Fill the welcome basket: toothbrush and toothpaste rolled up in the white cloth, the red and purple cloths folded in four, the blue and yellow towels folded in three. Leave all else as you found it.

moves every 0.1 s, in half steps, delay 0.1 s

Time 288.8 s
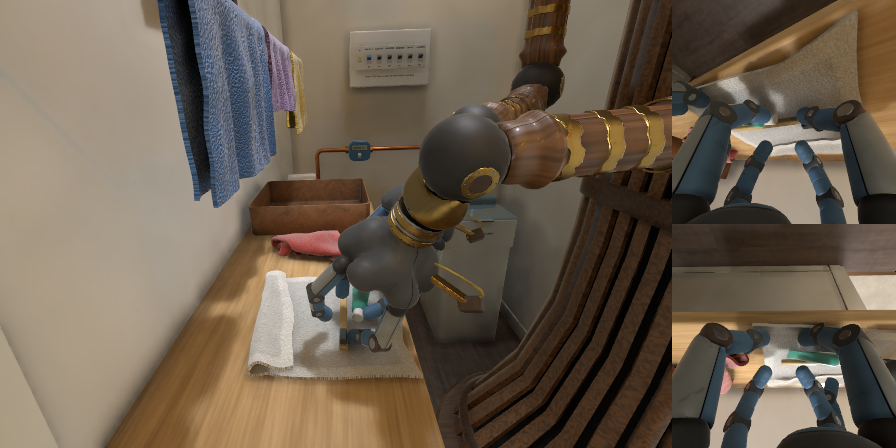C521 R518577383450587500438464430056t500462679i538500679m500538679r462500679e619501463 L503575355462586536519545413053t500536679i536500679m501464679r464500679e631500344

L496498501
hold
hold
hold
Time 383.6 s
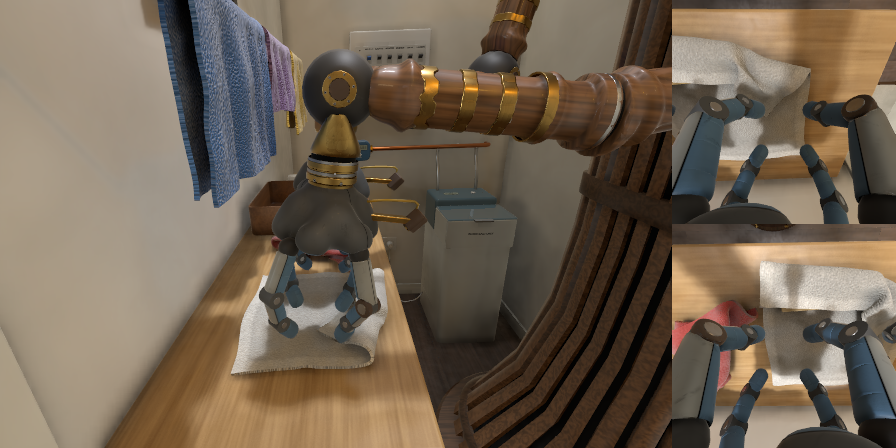C521 R494568389490599501429493430074t500453679i547500679m500547679r453500679e587496450 L491570345484599494570507429073t500546679i547500679m500454679r454500679e607501346

L486516499489498512500
L494514501492500509500
R502498500 L500514502494500507500
L502514502494498507500
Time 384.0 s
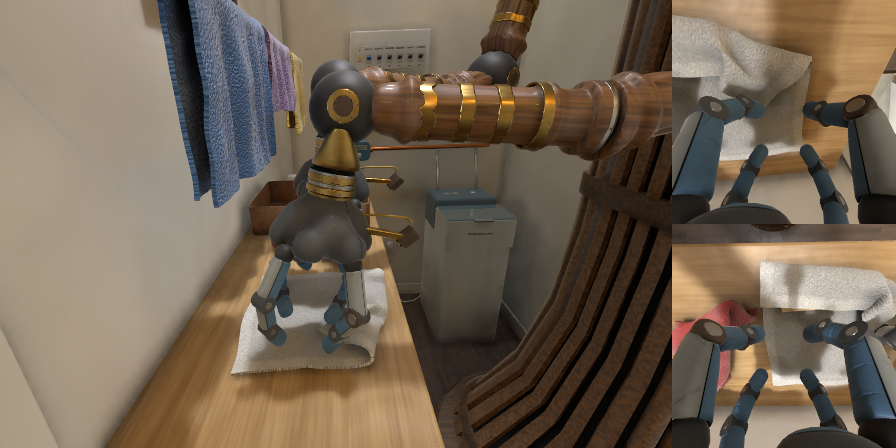C521 R494568389490599501429493430074t500453679i547500679m500547679r453500679e586496450 L489574345477597488570508429073t500546679i547500679m500454679r454500679e608501346

L502512500
L504508501498500502500
L507504495
L510500490
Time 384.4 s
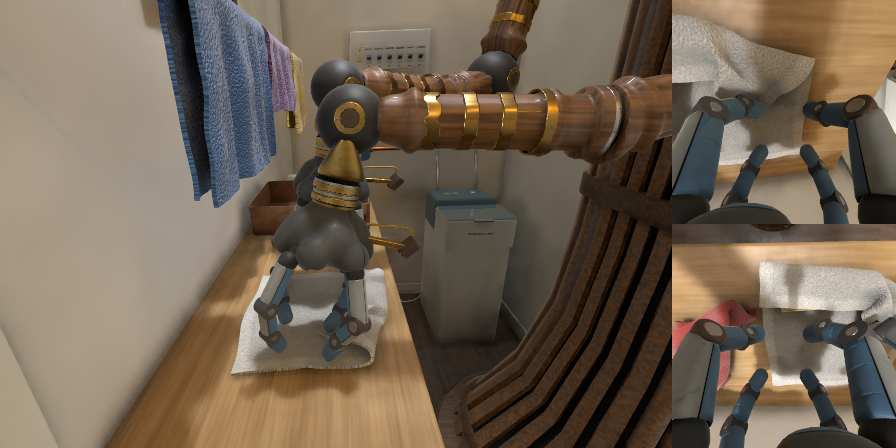C521 R494568389490599501429493430074t500453679i547500679m500547679r453500679e586496450 L489576344476596486570507429073t500546679i547500679m500454679r454500679e610501347

L513498484
L518498479
L521498478
L520498480
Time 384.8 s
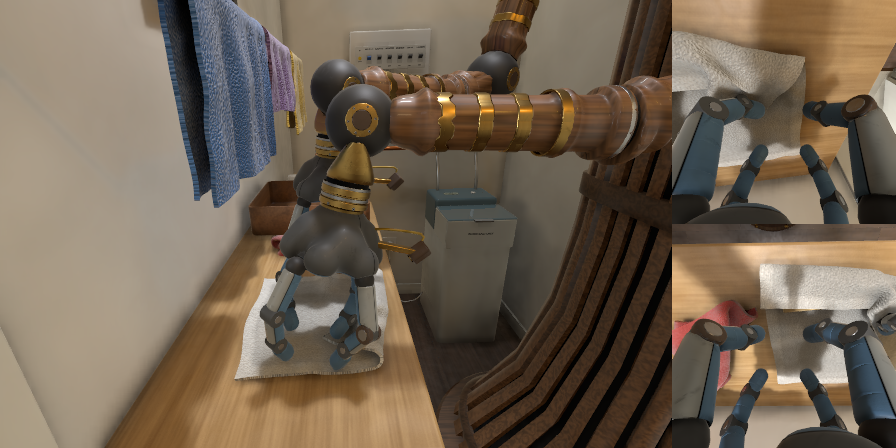C521 R494568389490599501429493430074t500453679i547500679m500547679r453500679e586496450 L492576340476596487570507429073t500546679i546500679m500454679r454500679e613501347

L520498482
L520498482
L519498486i501501500
L515496495
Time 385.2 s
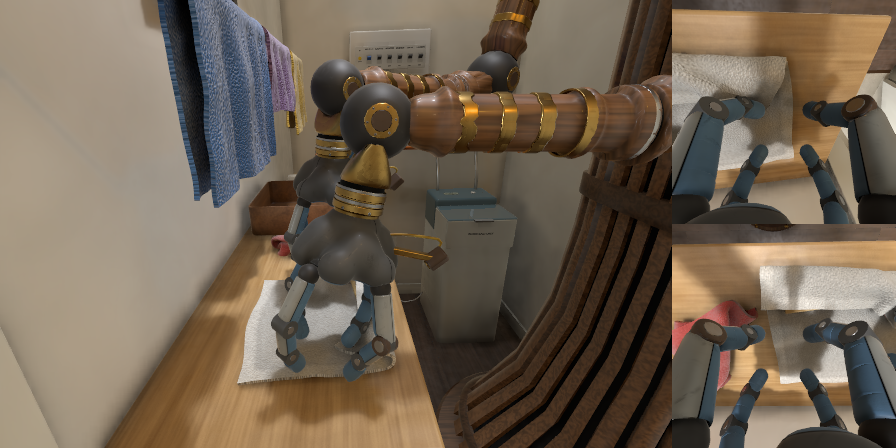C521 R494568389490599501429493430074t500453679i547500679m500547679r453500679e586496450 L497575336476596487570508429073t500547679i547500679m500454679r454500679e617501347

L508488522506502501500
L502480551514502501500
L501474567516504499500
L500474569516504499500
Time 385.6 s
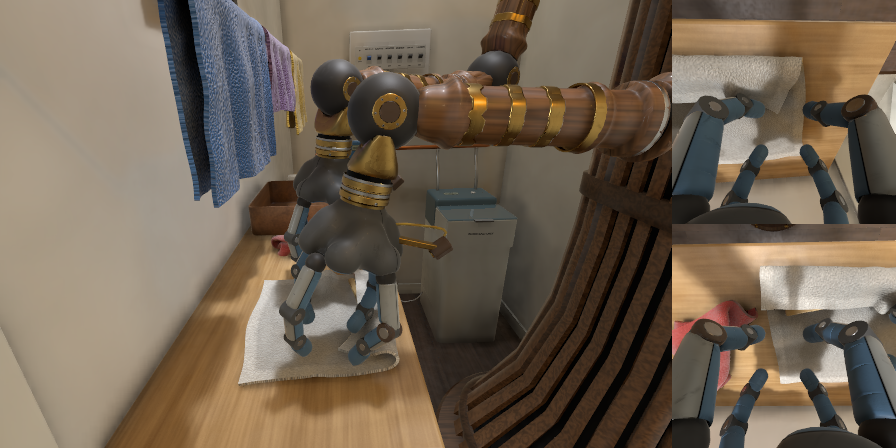C521 R494568389490599501429493430074t500453679i547500679m500547679r453500679e586496450 L497572345476597495569514429073t500547679i547500679m500454679r454500679e619501347

L501482545512504500500
Li499500500
hold
L502500500
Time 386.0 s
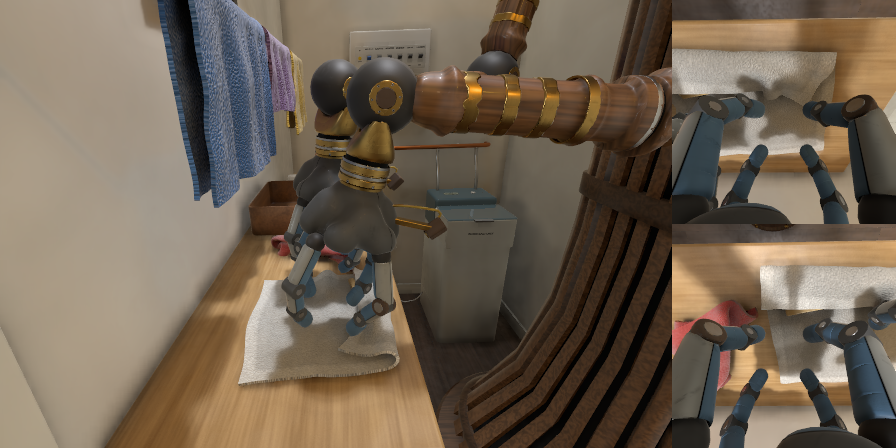C521 R494568389490599501429493430074t500453679i547500679m500547679r453500679e586496450 L497570351476597501568517428074t500547679i547500679m500454679r454500679e619501347

R502500500498500502500 L500498500
R500500498491498504500 L499498496506500499500
R499498496484498509500 L496498489514502501500
R496500491477496514500 L491496486518506500500
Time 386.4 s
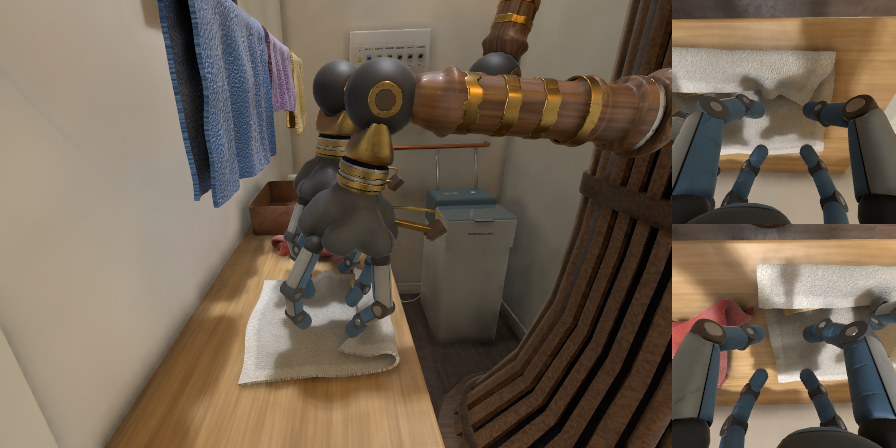C521 R493568388485599492430483430074t500453679i547500679m500547679r453500679e589497452 L496570349476597508567522429074t500547679i546500679m500454679r454500679e618501347

R494500489470494516500 L487496483522506500500
R490500488466492516500 L484496478526506501500
R486500487466492516500 L482498478529506500500
R484500487466492516500 L478496479529508500500
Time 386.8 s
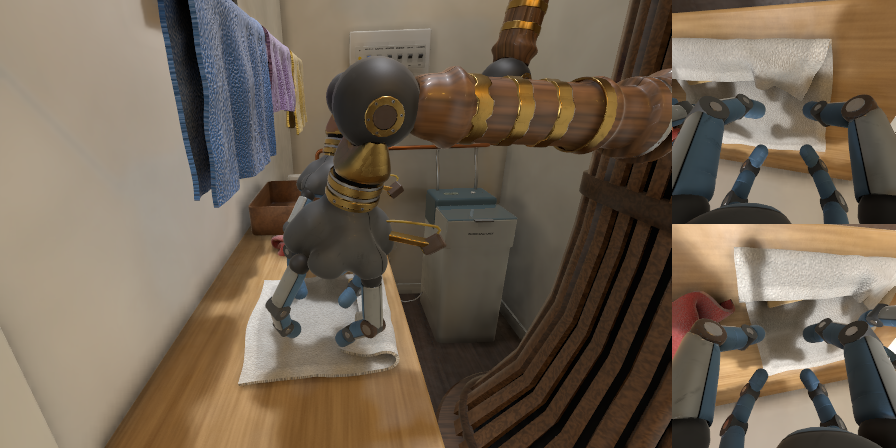C521 R490568383475591468437459433074t500453679i547500679m500547679r453500679e598499457 L492569345477593528563536432074t500547679i546500679m500454679r454500679e612501345

R484500489467490514500 L477498481529508500500
R484500491469490512500 L477498483527506499500
R479500492472492509500 L478498487525506499500
R476500497474492505500 L475498491522506500500
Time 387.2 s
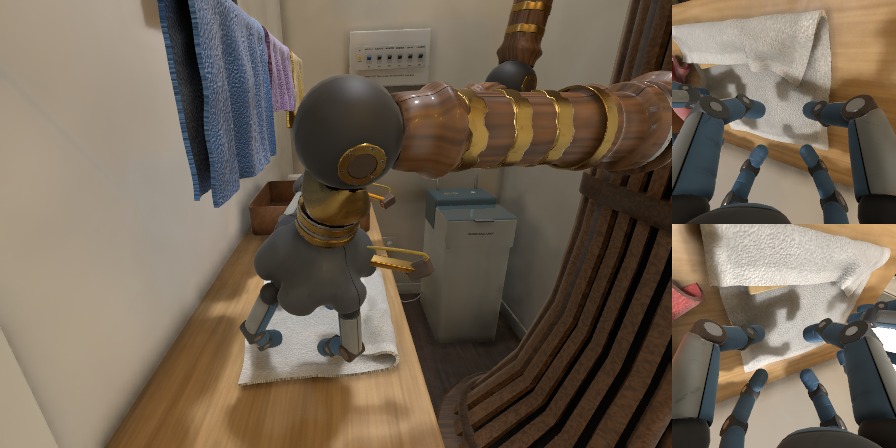C521 R486568381471581449445443440074t500453679i547500679m500547679r453500679e601500460 L487569343479587546560548436074t500547679i546500679m500454679r454500679e601500341

R474502499480494500500 L473500494521504498500
R467504500481494494500 L468500496520504494500
R461504500482494490500 L462500496520504490500
R457504501484496487500 L460502496519504487500
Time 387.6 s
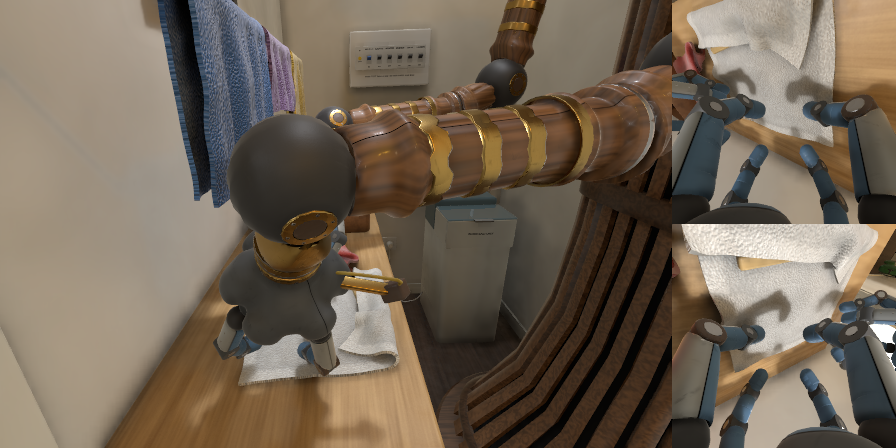C521 R479569380477573436445436446074t500453679i547500679m500547679r453500679e592498459 L479569342485578560561555443074t500547679i546500679m500454679r454500679e587497336

R457506501487496485500 L462502496515502485500
R463506501489496484500 L468502498511502486500
R471506502493498484500 L476500499507502487500
R479504502497500483500 L485500501502500488500
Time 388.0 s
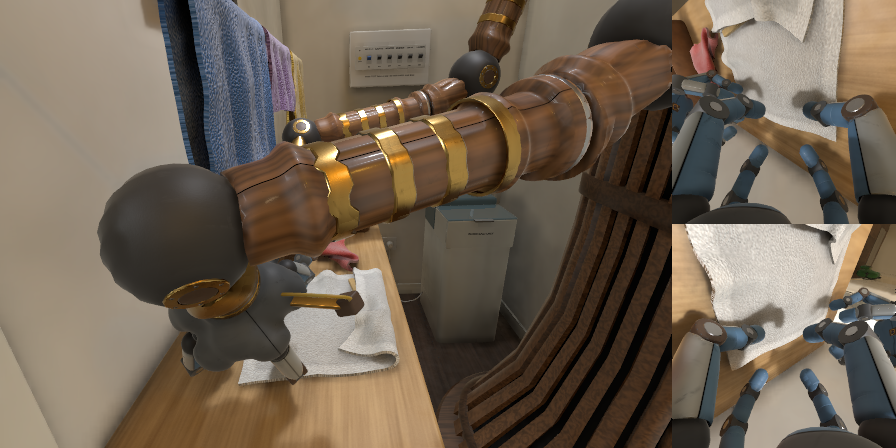C521 R470571379487570429439438450074t500453679i547500679m500547679r453500679e577493456 L472570342495573568566554447074t500547679i546500679m500454679r454500679e570490330

R487504502499500484500 L491502502500500488500
R489506502501500484500 L495506503498500489500
R491508502503500484500 L497510504496500489500
R494506501503500486500 L500510502
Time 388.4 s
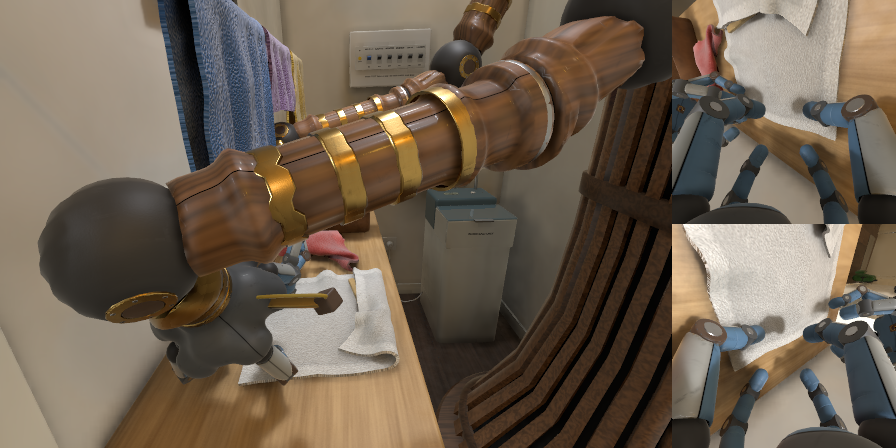C521 R467573379496571430431447450074t500453679i547500679m500547679r453500679e566488454 L470572342501574568571547447074t500547679i546500679m500454679r454500679e563486328

R498506502504500489500 L500508502497500495500
R500504502504500493500 L502508502
R502504502503500496500 L502506502
R502502500503500496500 L504504501
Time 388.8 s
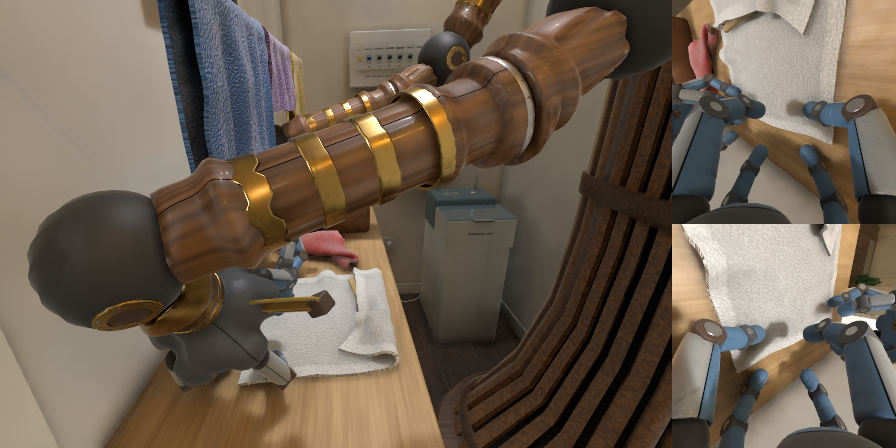C521 R467575379501572431428452450073t500454679i547500679m500547679r453500679e561485453 L470575342503574567572545447073t500546679i546500679m500454679r454500679e560485328

R502502500 L504502501
Rt500499500 L502502502
L502500502
Rt500498500 Lt500502501
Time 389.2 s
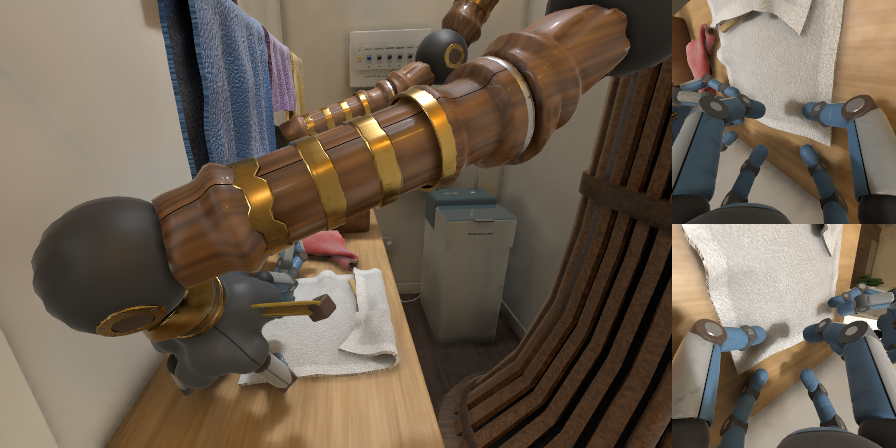C521 R466575379501573432427454449073t500454678i547500679m500547679r454500679e559484453 L470575342503575567572545447072t500545679i546500679m500454679r454500679e560485327

hold
Rt500501501i498500500m500498500r502500500 Lt500500501i498500500m500502500r502500500
R504500503t500503499i494500498m500494498r505500498 Lt500497500i495500499m500505499r505500499
R505502505t500506498i488500496m500489496r511500496 L504500501t500494498i490500497m500511497r511500497
Rt500510497i483500495m500484495r516500495 L506500501t500490497i485500495m500516495r516500495
R505500503t500499502i501500502m500502502r498500502 L506500501t500498501i499500501m500501501r502500501
R507498506t500499502i504500503m500503503r497500503 L506500499t500501501i502500502m500498502r498500502
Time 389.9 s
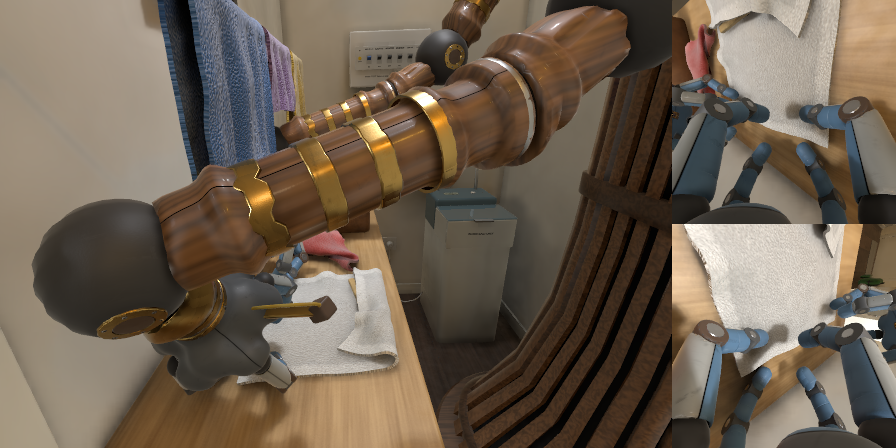C521 R467576379501573432427454449053t500462677i533500676m500535676r465500676e560484453 L471576341503575567572545447051t500537677i535500676m500466676r466500676e561485327

R509500506t500499501i501500501m500502502r498500502 L509500498t500498500i497500500m500502500r502500500
R507502506t500500501i499500501m500500501r500500501 L508500500t500502501i503500501m500498501r498500501
R507502504i499500500m500499500r501500500 L506500499t500499500i498500499m500503499r503500499
R507502506t500503499i493500497m500492497r507500497 L506500499t500501502i502500502m500498502r498500502
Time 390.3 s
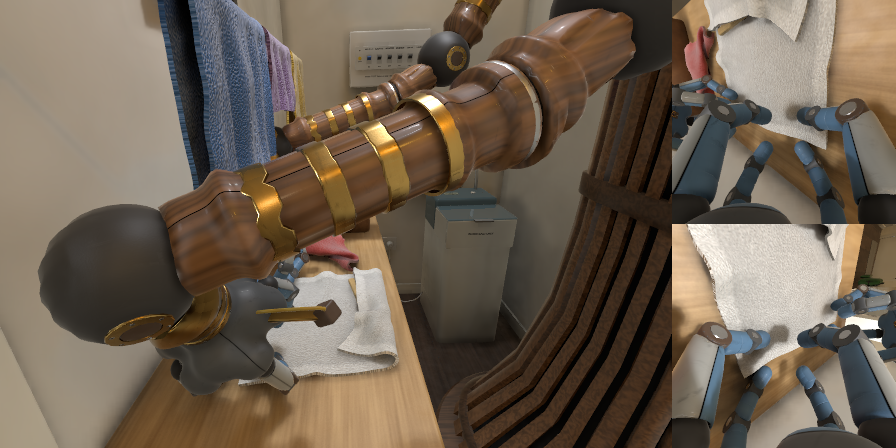C521 R468576380501573432427454449056t500463678i537500678m500538678r462500678e561485453 L471576341503574567571545447054t500537678i537500677m500464678r464500678e561485327

R507502506t500508497i485500494m500485494r515500494 L508502500t500498501i498500501m500502501r502500501
R507502504t500509497i484500494m500484494r516500494 L508502500t500498501m500502501r502500501
R507500504t500507498m500489496 L506502499t500497501i496500500m500504500r504500500
R507500506t500505499i493500498m500493498r506500498 L506502499t500497501i496500500m500504500r504500500
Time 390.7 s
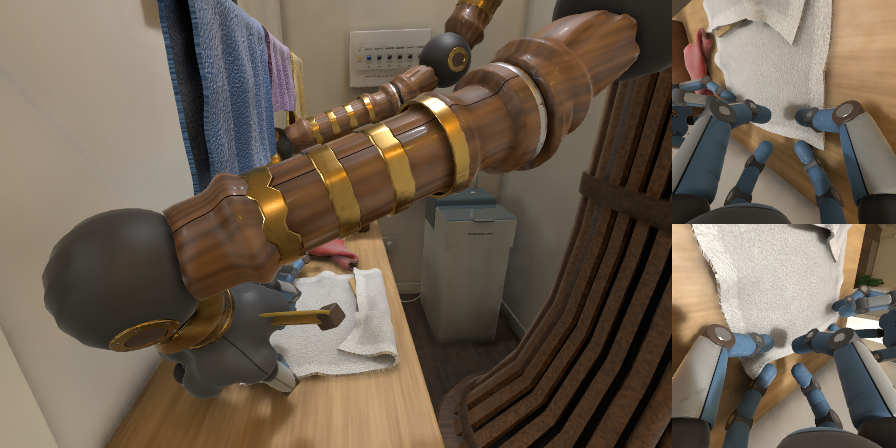C521 R469577381501573432427454449033t500472675i523500673m500524673r476500673e562486454 L472577340503575567571545447048t500532678i536500678m500465679r466500679e562485327

R505500505t500504499i495500499m500496499r504500499 L508502500t500497501i496500500m500504500r504500500
R505500503m500497500r504500500 L508502502t500497500i496500500m500504500r504500500
R507502504t500495505i509500507m500509507r491500507 L506502501t500497500i496500500m500505500r504500500
Rt500495505i508500507m500508507r492500507 L506502499t500498501i496500500m500505500r504501500
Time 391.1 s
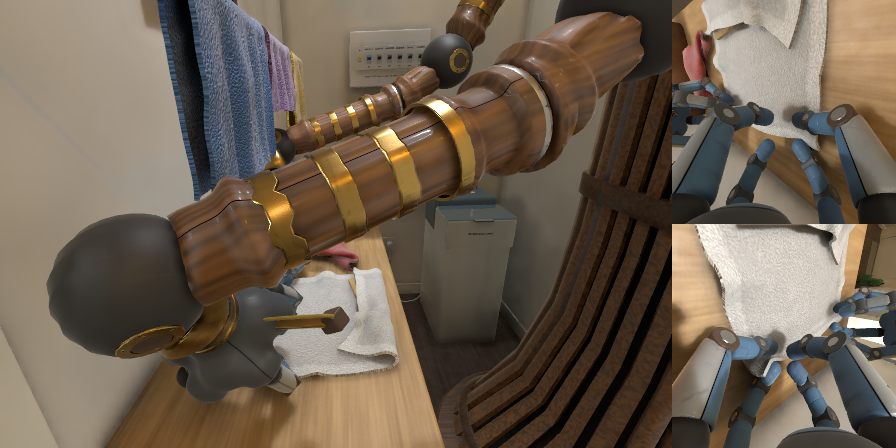C521 R470578381501573432427454449023t500476674i517500672m500519672r481500672e563486454 L473578339503575567571545446037t500527678i531500679m500470679r471499678e562486327

R505500503t500498503i505500505m500505505r495500505 L506502499t500498501i496500500m500505500r504501500
R507502504t500501502i499500502m500499502r501500502 L506502501t500498501i496500500m500505500r504501500
R507504504t500502502i496500501m500496501r504500501 L506502501t500497501i496500500m500505500r504501500
R507504504t500502502i496500500m500495500r504499500 L508502500i495500500m500505500r504501500
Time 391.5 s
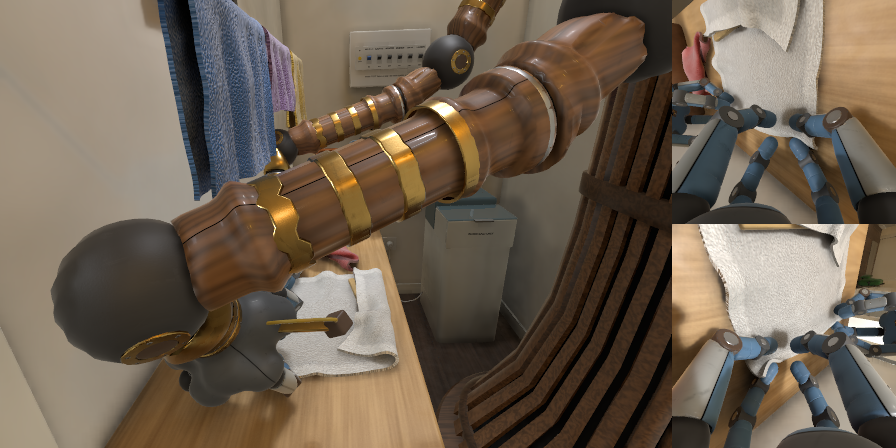C521 R471578382501573432428454449029t500476677i524500679m500525679r475501679e564487454 L474578339503575567571545446026t500522678i526500679m500476679r476499678e563486327

R507504504t500502501i494500499m500494499r505499500 L508504500t500497501i495500500m500505500r504501500
R507506504t500503501m500494499r505499500 L506504499i495500500m500504500r504501500
R507506504t500502501i495500500m500495500r505499500 L506504499t500497501i495500500m500505500r504501501
R507506504t500502501m500495500r505499500 L506504501i495500500m500504500r504501501
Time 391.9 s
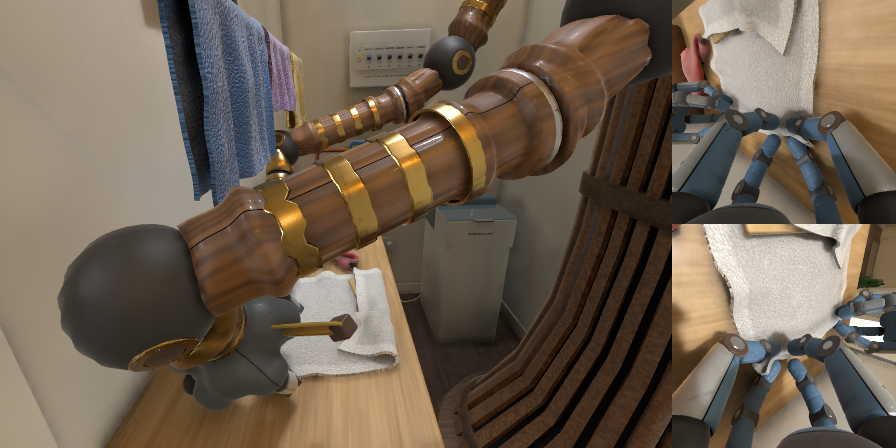C521 R471579382501573432428454449016t500483677i518500678m500519679r481501679e565487455 L475579338503574567571545447016t500516678i521500679m500481679r481499678e563486327

R507506504t500502501i495500500m500495500r505499500 L508506502t500497501i495500500m500506500r505502500
R509506504t500502502m500495500r505498500 L508506502i495500500r506503500
Rt500502502i495500500m500495500r506497500 L506506501t500497501i494500500m500506500r501503500
R508506502t500503501i495500500m500494500r507497499 L505506503t500496501i494500500m500506499r501504499
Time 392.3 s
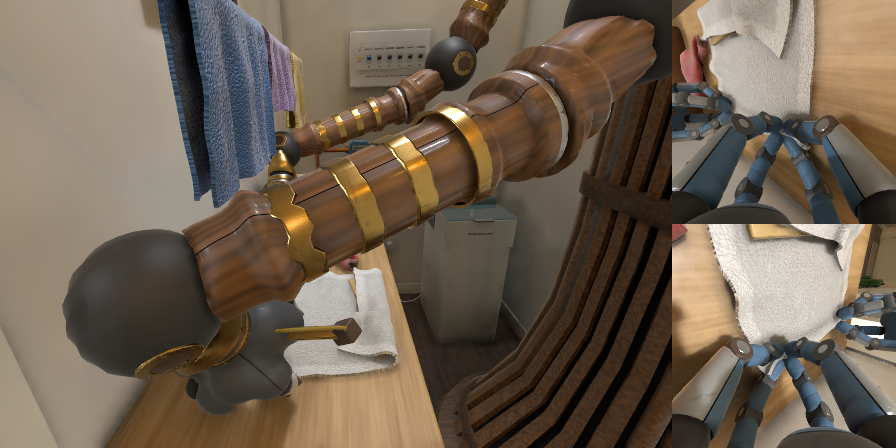C521 R472579383501573432428453449006t500488678i514500679m500514679r484504680e565488455 L476579338503575567571545447005t500511678i515500679m500487680r483495680e564486326

Rt500504500i494500499m500494499r503496498 L505506503t500496500i494500499m500507499
R506508501t500505500i493500499m500492500 Lt500499500i492500499m500508501
Rt500503500i491500501m500491500 Lt500501500i491500500m500509500
Rt500499500i490499500m500490499 Li490500499m500509498
